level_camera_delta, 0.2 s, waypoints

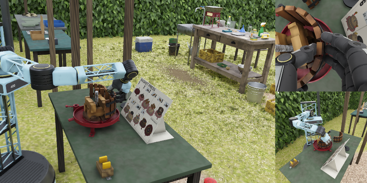R -100 702 1594, -30 82 49, 95 29 10, 10, tips 0 -16 175, 30 8 177, 0 17 177, -30 18 177. Base. Camera 909, 2 38 92, 100 -6 0

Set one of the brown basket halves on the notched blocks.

R495505498501500500490t500521490i500490496m500487495r500489496 B500500500
